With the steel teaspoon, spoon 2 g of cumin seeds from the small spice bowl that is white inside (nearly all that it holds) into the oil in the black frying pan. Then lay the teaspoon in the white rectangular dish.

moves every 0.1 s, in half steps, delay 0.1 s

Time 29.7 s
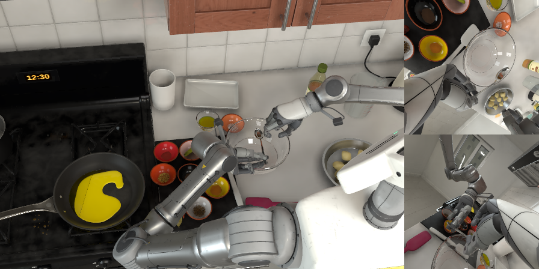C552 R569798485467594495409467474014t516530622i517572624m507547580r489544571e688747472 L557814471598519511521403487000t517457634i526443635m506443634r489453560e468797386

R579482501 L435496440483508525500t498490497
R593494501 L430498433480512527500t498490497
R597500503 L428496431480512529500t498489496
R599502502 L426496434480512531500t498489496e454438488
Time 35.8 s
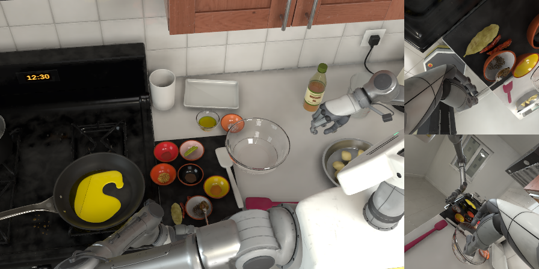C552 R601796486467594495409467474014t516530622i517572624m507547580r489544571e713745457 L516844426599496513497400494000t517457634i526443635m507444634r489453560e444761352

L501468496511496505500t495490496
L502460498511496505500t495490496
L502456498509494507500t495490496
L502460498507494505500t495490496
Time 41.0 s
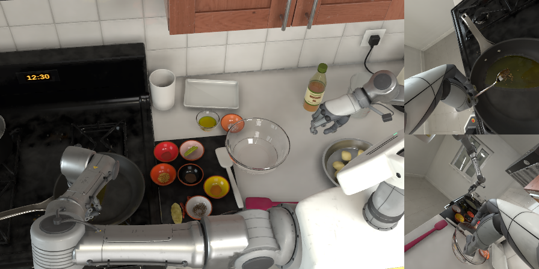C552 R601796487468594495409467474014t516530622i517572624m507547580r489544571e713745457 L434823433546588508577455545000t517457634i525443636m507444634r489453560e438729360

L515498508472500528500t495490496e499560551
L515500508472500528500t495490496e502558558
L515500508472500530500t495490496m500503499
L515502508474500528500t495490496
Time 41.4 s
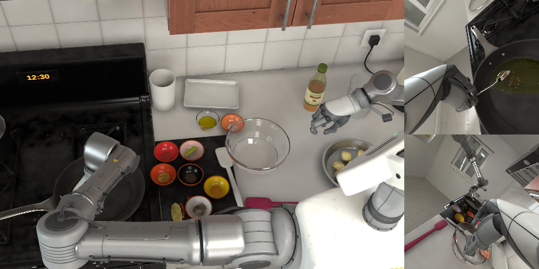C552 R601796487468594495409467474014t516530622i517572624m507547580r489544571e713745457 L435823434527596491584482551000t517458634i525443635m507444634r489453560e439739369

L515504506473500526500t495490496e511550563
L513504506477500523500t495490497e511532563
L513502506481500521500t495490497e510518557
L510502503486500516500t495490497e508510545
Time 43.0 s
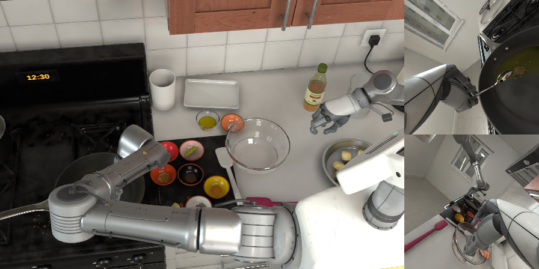C552 R601796487467594495409467474014t516530622i517572624m507547580r489544571e713745457 L449821433516595472588499548000t517458634i525444635m507444634r489453560e439735381

L578486479506508469500t496489497
L576484481506510469500t496490496
L578496479504510469500t496490496
L576504479506510469500t496490496
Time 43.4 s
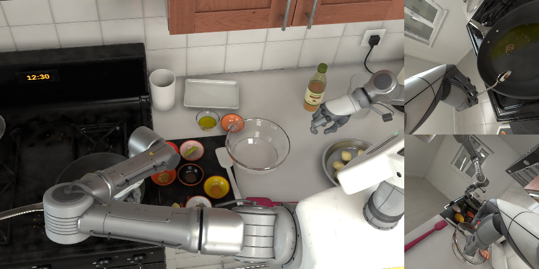C552 R602797487467594495409467474014t516530622i517572624m507547580r489544571e713745457 L466819429533591474589479541000t517457634i525444635m507444634r489453560e439731378

L576516479506508471500t496490497
L574524480506508471500t496490497e501526492
L574528482504508471500t496489496e501538494
L572530480504508471500t496489496
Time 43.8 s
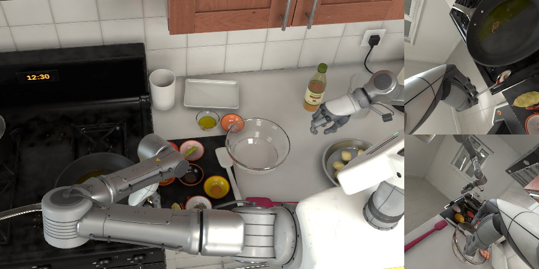C552 R602796487467594495409467474014t516530622i517572624m507547580r489544571e713744457 L482822425549583475585460535000t517458634i525444635m507444634r489453560e439734375

L572530480506508473500t496489496
L570530482506508473500t496490496
L565528485505508475500t496490496
L551522487503506481500t496490497
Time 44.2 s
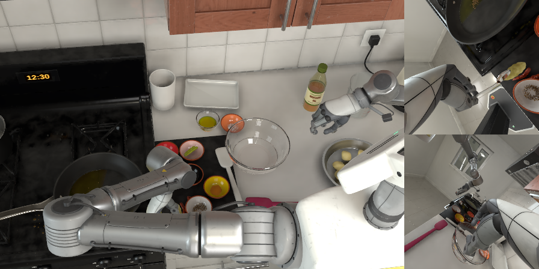C552 R602796487467594495409467474014t516530622i517572624m507547580r489544571e713744457 L497828422563573474578444528000t517457634i525444635m507444634r489453560e439741374

L531512492505504489500t496490497
Lt496489497
Lt496489496
Lt496489496
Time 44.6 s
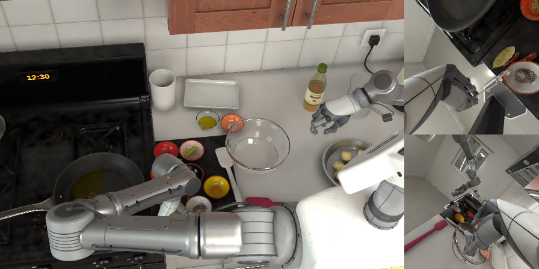C552 R602796487467594495409467474014t516530622i517572624m507547580r489544571e713744457 L502831421567570473574438525000t517457634i525443635m507444634r489453560e439743374

Lt496489496
L507500505493502507500t495490496
L516504514486504518500t495490496
L525506523482506527500t495490496
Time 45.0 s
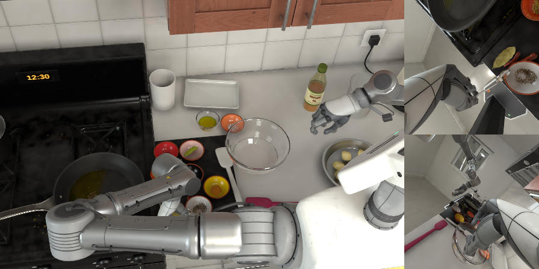C552 R602796486467594495409467474014t516530622i517572624m507547580r489544571e713744457 L502831421564571471577441526000t517457634i525443635m507444634r489453560e440747378

L528506528478508531500t496490496
L526510527480506527500t496489496e535556592
L523514519485506520500t496489497e531536576
L515516508494504513500t496490497e521520550
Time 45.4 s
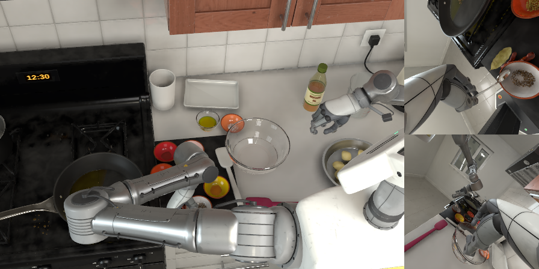C552 R602797487468594495409467475014t516530622i517572624m507547580r489544571e713745457 L507833427549577458587460530000t517457634i525443635m507444634r489453560e446758395

L506516501501504508500t496490497e512508527
L504516497509508507500t496489496e508508513
L508516501516512510500t496489496e508512511
L511512505516514510500t496489496e510518511
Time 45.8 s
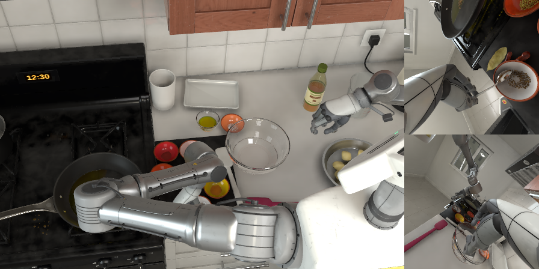C552 R602796487467594495409467475014t516530622i517572624m507547580r489544571e713744457 L508837427542580458591466525000t517457634i525444635m507444634r489453560e448759399

L511506507513514506500t495490496
L513506504510512501500t495490496
L514506500510508497500t495490496
L516500498503500494500t496490497
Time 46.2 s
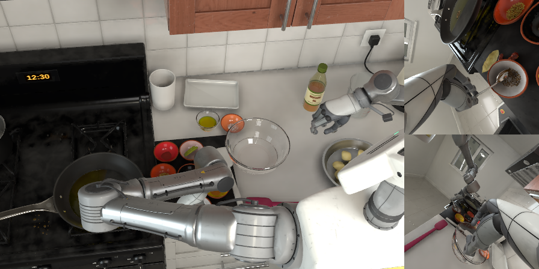C552 R602797487467594495409467474014t516530622i517572624m507547580r489544571e713745457 L510839429536585461593467514000t517458634i525444635m507444634r489453560e449762399

L518494498494494489500t496490497
L520492501494488483500t496489497
L518494501501484480500t496489496
L514498496509482477500t496489496
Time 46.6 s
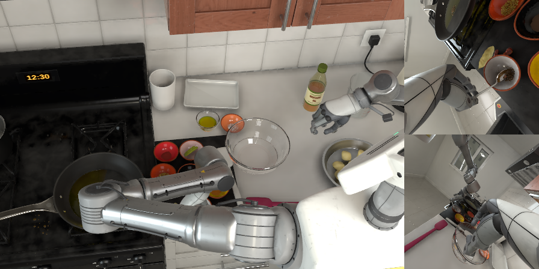C552 R602796487467594495409467474014t516530622i517572624m507547580r489544571e713745457 L514838429545581462589459519000t517457634i525443635m507444634r489453560e449761398

L507504491516482471500t495489496e477492435
L502510488520484469500t495490496i499507497m500504498e475490421
L498512488522484469500t495490496
L499510492520486467500t495490496
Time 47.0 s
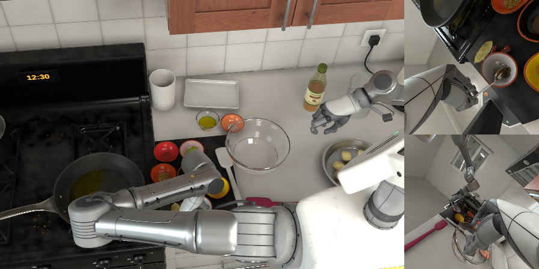C552 R602796487467594495409467474014t516530622i517572624m507547580r489544571e713744457 L516840429564573477577440523000t517458634i526443635m507444634r489453560e444759383

L499510494517486465500t496489496i498506498
L499510496515486464500t496489496
L499512494515486464500t496489496
L499512492515488464500t496489496
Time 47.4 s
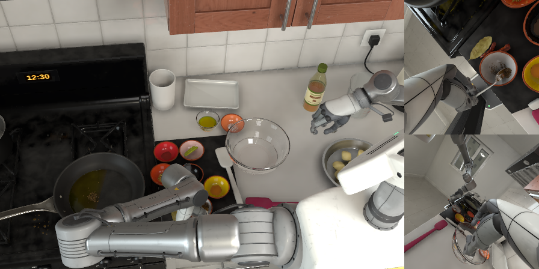C552 R602796487467594495409467474014t516530622i517572624m507547580r489544571e713745457 L517841429582557491557421522000t517458634i526443635m507444634r489453560e441754371

L499510492515488464500t496489496
L501508494511486464500t496489496
L503510494509486462500t496489496
L503510495509486462500t496489496
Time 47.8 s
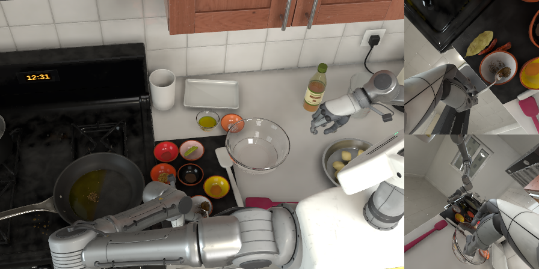C552 R602796486467594495409467474014t516530622i517572624m507547580r489544571e713745457 L518843428594534504533408519000t517458634i526443636m507444634r489453560e441753364

L503510494509488462500t496489496
L501510492512490468500t496489496
L498510488518492473500t496489497
L494508487522492481500t496489497
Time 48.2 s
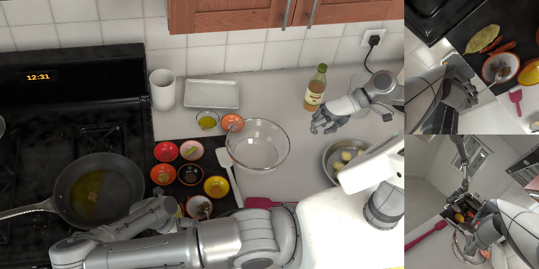C552 R601796487467594495409467474014t516530622i517572624m507547580r489544571e713745457 L518844427599510513508401513000t517458634i526443636m507444634r489453560e442757358

L494506487522494487500t496489496
L496498488521496493500t496489496i498507497
L499488492516496500500t496490496
L501480496512496502500t496490496
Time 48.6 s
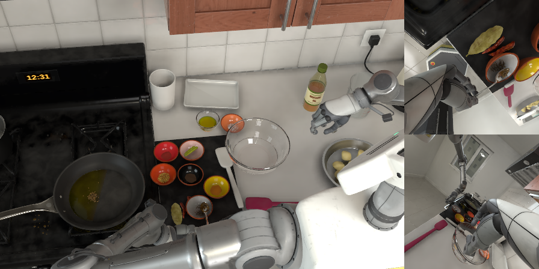C552 R602796487467594495409467474014t516530622i517572624m507547580r489544571e713745457 L517844426598499518499400498000t517457634i525443635m507444634r489453560e443759352

L500474498513496504500t496489496
L501466496511496505500t496489496
L501458496509494505500t496489496
L502456498509494505500t496489496
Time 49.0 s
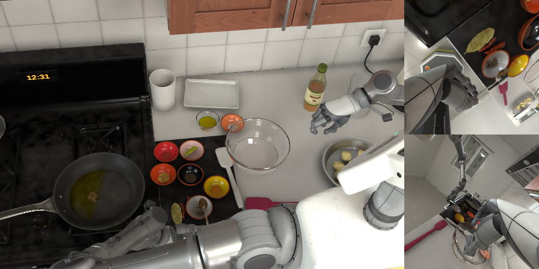C552 R601796487467594495409467474014t516530622i517572624m507547580r489544571e713745457 L516839425598501520503401490000t517458634i525443635m507444634r489453560e442752349

L502460500507494505500t496489496
L502474498505496503500t496489497
Lt496489497
Lt496489496
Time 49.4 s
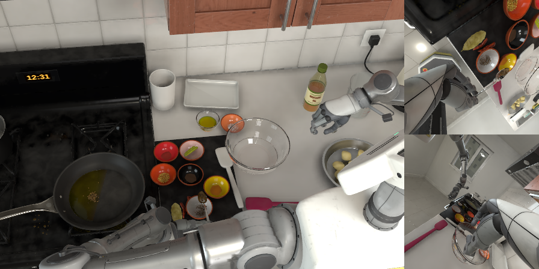C552 R602796487467594495409467474014t516530622i517572624m507547580r489544571e713745457 L516832425597503524506401486000t517458634i525443635m507444634r489453560e441746349

Lt496489496
Lt496489496
Lt496489496
Lt496489496i499507498
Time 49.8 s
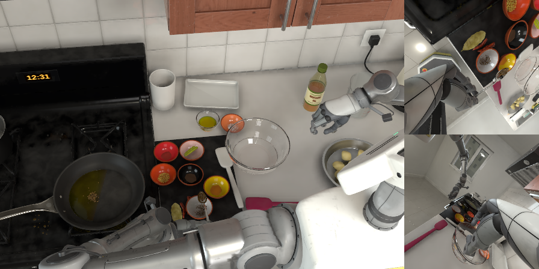C552 R601796487467594495409467474014t516530622i517572624m507547580r489544571e713745457 L516832426597503524506401486000t517457634i525443635m507444634r489453560e441746349

Lt496489496
L500494498t496490496
L492484499t496490496
L482472501500498500500t496489496
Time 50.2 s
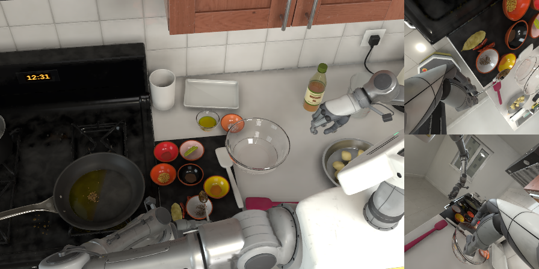C552 R602796487467594495409467474014t516530622i517572624m507547580r489544571e713745457 L516832426597503524506401486000t517458634i526444636m507444634r489453560e441745349

L472462500502496500500t496489496
L464456499502496500500t496489496
L458454500502496500500t496489496
L452456503502496500500t496489496
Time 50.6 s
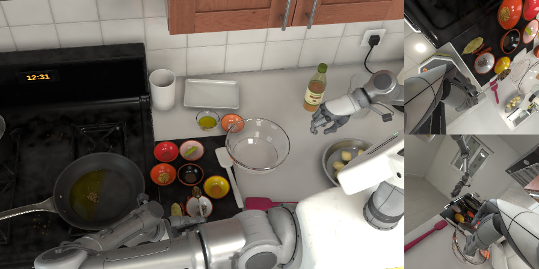C552 R602796487467594495409467474014t516530622i517572624m507547580r489544571e713745457 L509824426596503527507401486000t517458634i526444636m507444634r489453560e440735347

L442466502500494500500t496489496
L430476504502494498500t496489496
L422488503502492498500t496489496
L416496504502492498500t496489496e504518471
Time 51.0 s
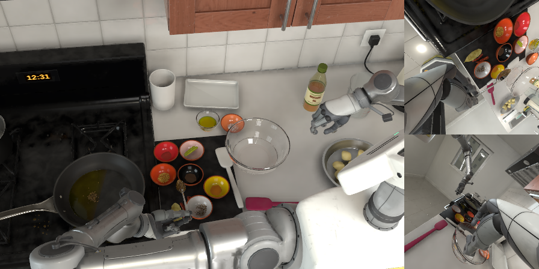C552 R602796487467594495409467474014t516530622i517572624m507547580r489544571e713745457 L496818427595502531507401486000t517458634i526444636m507444634r489453560e441729344

L413500502502492500500t496489496e510542458
L411500502502490500500t496489496e511546460
L411500502502490500500t496489496e507534477
L412498504502490498500t496489496e504528487
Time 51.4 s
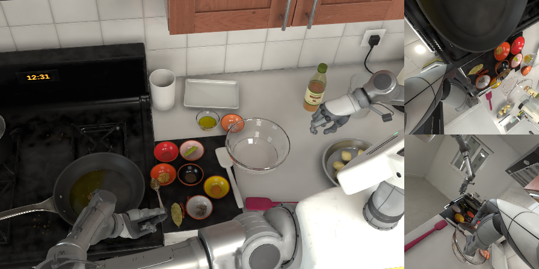C552 R601796486467594495409467475014t516530622i517572624m507547580r489544571e713745457 L477818428593502537508401486000t517458634i526444636m507444634r489453560e442735337

L412498506502490498500t496489496e507546489
L412498506502490500500t496489496e508550487
L412498504502492500500t496489496e504542501
L413498502502490500500t496489496
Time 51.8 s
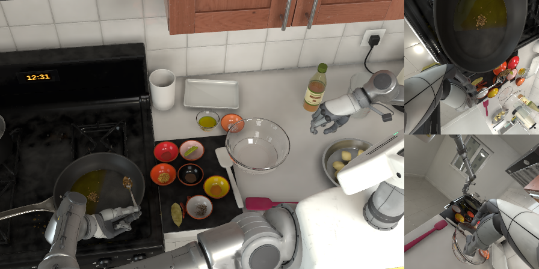C552 R601796487467594495409467474014t516530622i517572624m507547580r489544571e713745457 L458818430590501543508401485000t517458634i526444636m507444634r489453560e443743335

L414498504502490500500t496489496
L418500505500490502500t496489496
L428500504497492506500t496489496
L442500502491494511500t496489496
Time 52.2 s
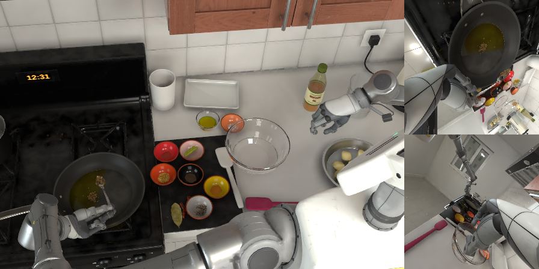C552 R601796487467594495409467474014t516530622i517572624m507547580r489544571e713745457 L440819431587501549509401486000t517458634i526444636m507444634r489453560e443747338

L460496502486496516500t496489496
L478496501483498523500t496489496
L494496499478498527500t496489496
L502496498474498530500t496489496
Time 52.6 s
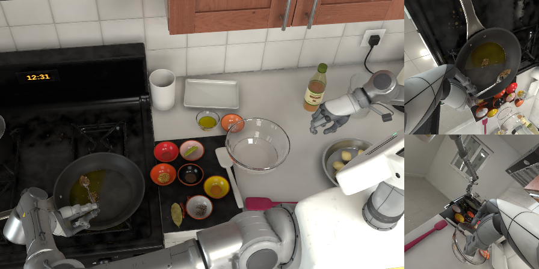C552 R601796487468594495409467474014t516530622i517572624m507547580r489544571e713745457 L432820431585517550522402496000t517458634i526444636m507444634r489453560e441739342

L504496499474500530500t496489496
L504498501474500530500t496489496
L504498501474500530500t496489496
L506496501474500530500t496489496
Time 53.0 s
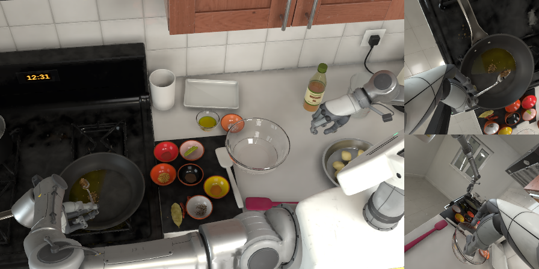C552 R601796487467594495409467475014t516530622i517572624m507547580r489544571e713745457 L432821432578543545541410514000t517458634i526444636m507444634r489453560e440723348

L508496501474500530500t496489496i498507497
L510498501472500530500t496489496
L510498503472500530500t496489496
L509498505474500530500t496489496
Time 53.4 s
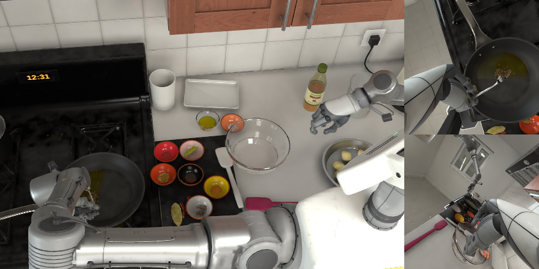C552 R601796487468594495409467474014t516530622i517572624m507547580r489544571e713745457 L433822432567566534559425530000t517458634i526444635m507444634r489453560e440716354

L509498505474498530500t496489496
L511498505474498530500t496489496
L513498506474500530500t496489496
L513496506474500530500t496489496
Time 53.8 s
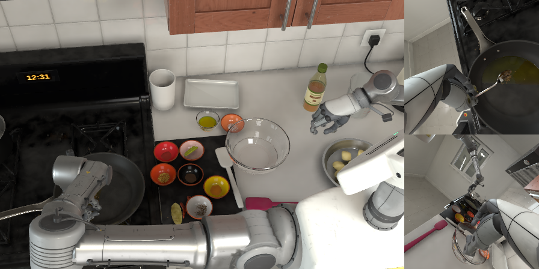C552 R601796487468594495409467474014t516530622i517572624m507547580r489544571e713745457 L433823433551584520572446543000t517458634i526444635m507444634r489453560e439723356

L513496506472500530500t496489496
L513498506472500530500t496489496
L515500508472500530500t496489496e499564551
L515500508474500528500t496489496
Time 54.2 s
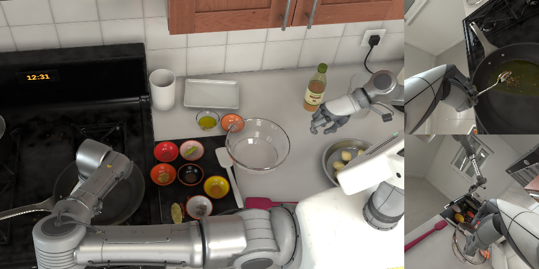C552 R601796487468594495409467474014t516530622i517572624m507547580r489544571e713745457 L434823434532595503581471551000t517458634i526444635m507444634r489453560e438735363

L516500510474500528500t496489496
L515502508472500528500t496489496
L515504508474500528500t496489496e511552567
L515504506475500526500t496489497e511532565
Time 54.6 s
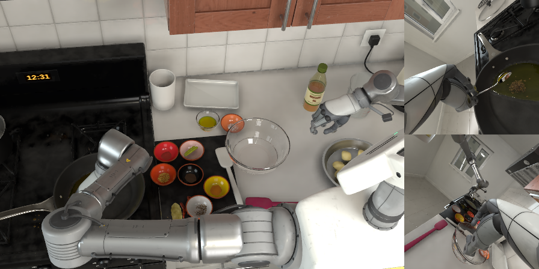C552 R601796487468594495409467474014t516530622i517572624m507547580r489544571e713745457 L436823435512598484584498554000t517458634i526444635m507444634r489453560e440745374

L513502504481500521500t496489497e510518557
L510502503486500514500t496489496e508506545
Lt496489496e504496528
Lt496489496
